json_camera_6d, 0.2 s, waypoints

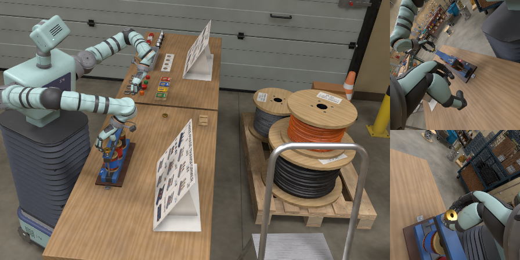R -373 82 1710, -6 82 57, -90 21 -39, 23, tips 12 21 104, 20 57 105, 6 57 104. L -296 -186 2046, -6 81 58, 33 -53 78, 21, tips 14 -16 91, 14 -63 91, 6 -37 62. Base. Camera 2085, 6 -82 -58
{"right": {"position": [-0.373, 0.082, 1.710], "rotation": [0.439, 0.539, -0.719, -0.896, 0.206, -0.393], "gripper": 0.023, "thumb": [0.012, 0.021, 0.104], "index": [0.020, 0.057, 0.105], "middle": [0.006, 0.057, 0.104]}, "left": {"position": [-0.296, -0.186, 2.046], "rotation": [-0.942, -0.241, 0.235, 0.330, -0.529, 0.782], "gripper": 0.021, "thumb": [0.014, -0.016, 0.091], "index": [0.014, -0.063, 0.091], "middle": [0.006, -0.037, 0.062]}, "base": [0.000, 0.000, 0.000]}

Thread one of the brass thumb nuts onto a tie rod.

{"right": {"position": [-0.374, 0.087, 1.714], "rotation": [0.439, 0.539, -0.719, -0.896, 0.207, -0.393], "gripper": 0.009, "thumb": [0.013, 0.030, 0.102], "index": [0.020, 0.051, 0.104], "middle": [0.006, 0.052, 0.102]}, "left": {"position": [-0.296, -0.186, 2.046], "rotation": [-0.942, -0.240, 0.235, 0.330, -0.529, 0.781], "gripper": 0.021, "thumb": [0.014, -0.016, 0.091], "index": [0.013, -0.063, 0.091], "middle": [0.006, -0.037, 0.062]}, "base": [0.000, 0.000, 0.000]}
